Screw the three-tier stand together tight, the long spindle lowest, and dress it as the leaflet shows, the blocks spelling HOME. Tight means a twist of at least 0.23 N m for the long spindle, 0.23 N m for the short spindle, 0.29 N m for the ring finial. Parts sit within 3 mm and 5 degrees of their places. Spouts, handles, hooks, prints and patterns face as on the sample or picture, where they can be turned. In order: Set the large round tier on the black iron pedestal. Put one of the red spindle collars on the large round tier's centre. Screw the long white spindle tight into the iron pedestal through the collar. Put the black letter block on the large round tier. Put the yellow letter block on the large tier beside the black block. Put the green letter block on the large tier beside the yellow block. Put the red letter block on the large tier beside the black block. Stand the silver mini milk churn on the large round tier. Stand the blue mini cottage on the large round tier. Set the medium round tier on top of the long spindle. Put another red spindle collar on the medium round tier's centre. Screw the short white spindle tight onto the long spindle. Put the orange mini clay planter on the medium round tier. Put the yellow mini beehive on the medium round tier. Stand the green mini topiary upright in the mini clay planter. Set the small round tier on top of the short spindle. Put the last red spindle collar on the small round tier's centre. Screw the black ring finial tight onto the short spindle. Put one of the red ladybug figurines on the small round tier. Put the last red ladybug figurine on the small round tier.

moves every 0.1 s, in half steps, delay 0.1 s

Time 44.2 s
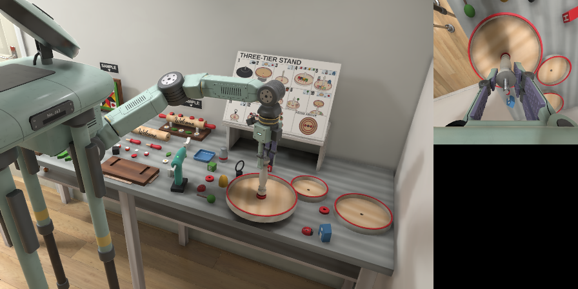C530 R542659501500600500572500569030e463611543

R500508500
R500500500500500500500
hold
hold
hold
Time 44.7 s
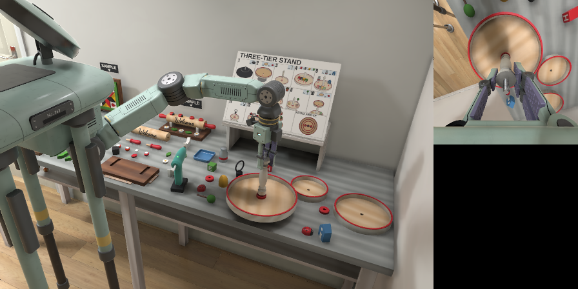C530 R542659500500600500572500569030e463611543

hold
R500500500500506500500
R500500500500514500500
R500500500499534502500
R500500500499554502500
R500500500500580500500
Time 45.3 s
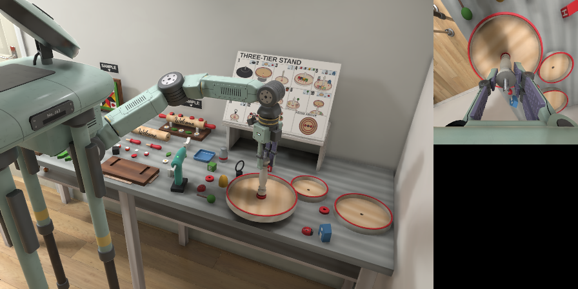C530 R542659500500600500579500561030e464611543

R500500500500598500500
R500500500499606502500
R500500500499610502500
R500500500500610500500
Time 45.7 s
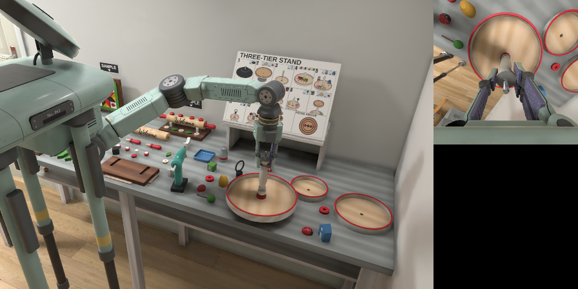C530 R542659500500600500600500501030e464614544

R500500500500610500500
R500500500499610502500
R500500500499610502500
R498500499500610500500
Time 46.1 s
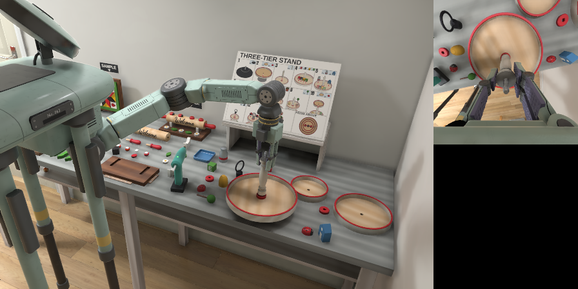C530 R542659500500600500572500431030e465617544

R498500499500608500500
R500500500500610500500
R500500500500610500500
R500500500500608500500
